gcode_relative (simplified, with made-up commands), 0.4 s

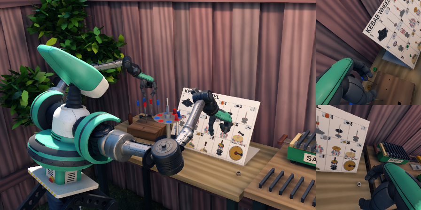R 541 -393 241, 5 16 -99, 94 -34 -1, 45, tips 15 17 124, 24 76 125, 7 77 125, -10 40 66, -21 39 60. L 637 181 257, 0 0 -100, -92 38 0, 30, tips 15 -24 124, 24 -69 125, 6 -69 126, -10 -40 66, -21 -39 60. Base. Camera -529 -1230 888, 61 70 -36, 74 -67 -5

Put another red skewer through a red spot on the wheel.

T1 G91 G1 X0.0 Y0.0 Z0.0 A0.0 B0.0 C0.0 S44.5
T2 G91 G1 X12.8 Y50.9 Z-39.1 A-0.3 B-0.5 C-0.1 S29.6
